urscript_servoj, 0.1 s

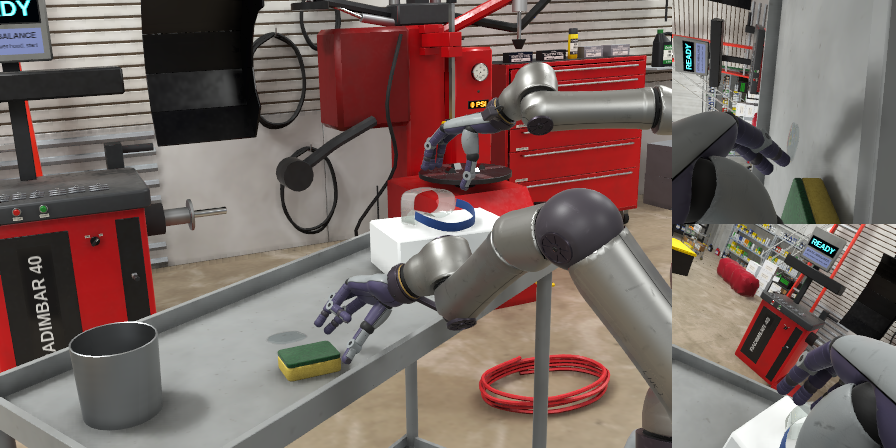R joints -4 -11 103 -57 47 58, 436 -450 1231, 31 -6 -95, 77 -57 29, 84, tips 16 1 137, 27 101 138, 6 102 138, -16 102 134. L joints -36 40 106 -123 31 71, 593 -103 1011, 62 30 -72, -54 83 -13, 97, tips 17 4 137, 28 -107 139, 6 -111 138, -11 -30 88. Camera 316 987 1509, 23 -94 -25, -97 -23 -5
servoj([-0.0687, -0.1965, 1.7933, -1.0004, 0.8189, 1.0069]) # right
rq_move(53) # right
set_thumb([0.016, 0.001, 0.137]) # right
set_index([0.027, 0.101, 0.138]) # right
set_middle([0.006, 0.102, 0.138]) # right
set_ring([-0.016, 0.102, 0.134]) # right
servoj([-0.6304, 0.6969, 1.8514, -2.1470, 0.5334, 1.2355]) # left
rq_move(21) # left
set_thumb([0.017, 0.004, 0.137]) # left
set_index([0.028, -0.107, 0.139]) # left
set_middle([0.006, -0.111, 0.138]) # left
set_ring([-0.011, -0.030, 0.088]) # left

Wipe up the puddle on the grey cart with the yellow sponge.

set_thumb([0.017, 0.002, 0.137]) # right
set_middle([0.005, 0.102, 0.137]) # right
servoj([-0.5926, 0.7271, 1.8340, -2.2083, 0.5297, 1.2768]) # left
rq_move(20) # left
set_thumb([0.017, 0.006, 0.136]) # left
set_index([0.028, -0.105, 0.138]) # left
set_middle([0.005, -0.107, 0.137]) # left
